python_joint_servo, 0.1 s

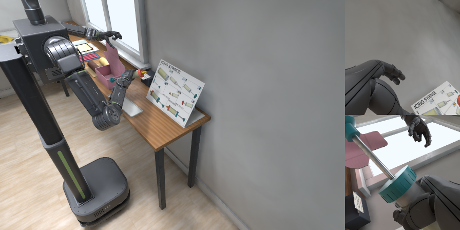R joints 8 37 -49 116 -36 -14 42, 457 -20 1071, 73 31 -61, 28 67 68, 0, tips 14 31 101, 18 48 103, 5 36 99, -10 41 100, -22 53 91. L joints 39 80 -59 123 29 16 64, 458 164 1242, 29 -77 -56, -61 31 -73, 65, tips 12 0 104, 20 -78 105, 5 -78 105, -9 -33 56, -18 -33 50. Torso joints 928. Base. Camera -60 -1092 1725, 47 60 -64, 79 -62 0
right.servo_j([0.137, 0.643, -0.856, 2.031, -0.624, -0.249, 0.731])
right.gripper.move(0.000)
right.move_thumb(0.014, 0.031, 0.101)
right.move_index(0.018, 0.048, 0.103)
right.move_middle(0.005, 0.036, 0.099)
right.move_ring(-0.010, 0.041, 0.100)
right.move_little(-0.022, 0.053, 0.091)
left.servo_j([0.678, 1.399, -1.037, 2.153, 0.503, 0.277, 1.123])
left.gripper.move(0.065)
left.move_thumb(0.012, 0.000, 0.104)
left.move_index(0.020, -0.078, 0.105)
left.move_middle(0.005, -0.078, 0.105)
left.move_ring(-0.009, -0.033, 0.056)
left.move_little(-0.018, -0.033, 0.050)
torso.move(0.928)
base.move(0.000, 0.000, 0.000)

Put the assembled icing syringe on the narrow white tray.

right.servo_j([0.102, 0.557, -0.916, 2.079, -0.479, -0.606, 0.750])
right.move_thumb(0.014, 0.052, 0.094)
right.move_index(0.017, 0.039, 0.101)
right.move_middle(0.004, 0.035, 0.098)
right.move_ring(-0.011, 0.041, 0.100)
right.move_little(-0.021, 0.052, 0.090)
left.servo_j([0.677, 1.399, -1.036, 2.153, 0.505, 0.277, 1.121])
left.move_middle(0.005, -0.077, 0.105)
left.move_ring(-0.009, -0.034, 0.056)
